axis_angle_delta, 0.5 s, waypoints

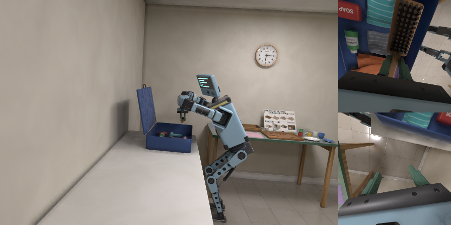R 460 -274 240, 0 0 -100, 86 51 0, 76. L 433 62 213, -6 0 -100, -100 -2 6, 23. Base. Camera 192 2458 662, 16 -97 -16, -98 -17 6

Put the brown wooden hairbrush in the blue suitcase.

right position: 0.0 0.0 0.0
left position: 0.0 0.0 0.0; rotation: -0.95 0.32 0.07 0.1; gripper: 1.7
base: -0.2 -2.5 0.0
